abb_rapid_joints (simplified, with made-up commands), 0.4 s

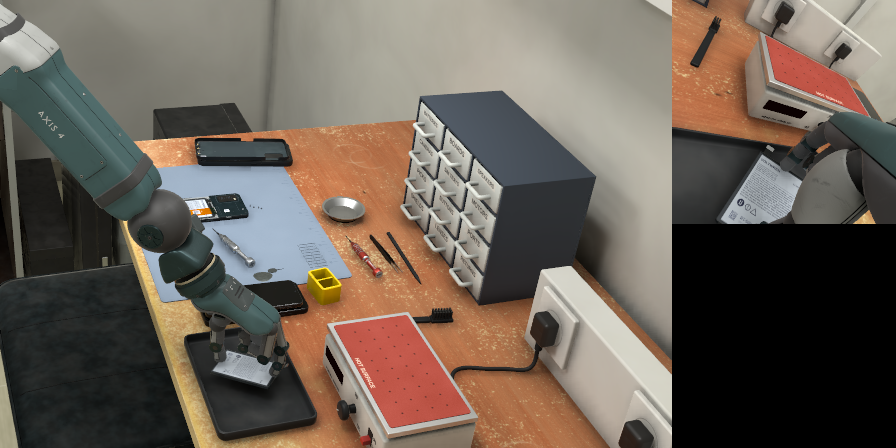R joints -16 34 103 6 8, 635 184 38, -2 8 -100, 99 16 -1, 40, tips 16 10 125, 15 84 126, 6 44 66. Torso joints 485. Camera 1101 -746 910, -31 79 -53, 90 42 10
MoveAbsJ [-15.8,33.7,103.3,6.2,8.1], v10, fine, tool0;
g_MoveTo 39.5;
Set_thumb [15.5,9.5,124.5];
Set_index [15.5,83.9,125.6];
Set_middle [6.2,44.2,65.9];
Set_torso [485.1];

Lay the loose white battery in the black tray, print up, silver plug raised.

MoveAbsJ [-16.0,30.5,106.5,1.0,6.9], v80, fine, tool0;
g_MoveTo 24.8;
Set_thumb [16.3,33.0,121.5];
Set_index [16.8,60.3,122.7];
Set_middle [6.2,44.7,64.2];
